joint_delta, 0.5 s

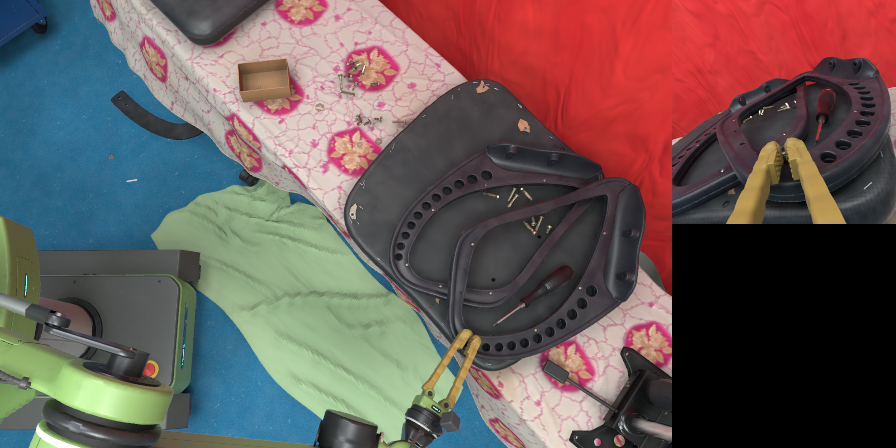R joints 17 73 144 -99 -73 -80, 991 -39 112, 55 82 -17, 81 -57 -14, 3. Torso joints 71. Camera 769 -83 1103, -3 27 -96, 100 0 -3

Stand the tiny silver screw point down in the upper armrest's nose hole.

R500501499500500501506
